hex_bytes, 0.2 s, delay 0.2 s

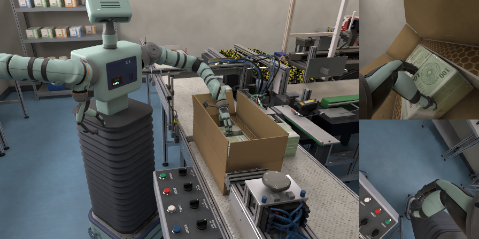R -279 445 805, 61 76 20, -73 65 -23, 24, tips 12 21 104, 18 58 105, 3 58 105. L 229 655 1160, 10 97 -22, -21 24 95, 77, tips 13 7 104, 18 -82 105, 4 -82 106. Base. Camera 780, 0 46 89, 100 0 0

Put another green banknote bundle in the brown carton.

8008057FD800800800B2F8008008008008008008008008007FF8108218008008003877EC96881A81370180E80077F806800800800
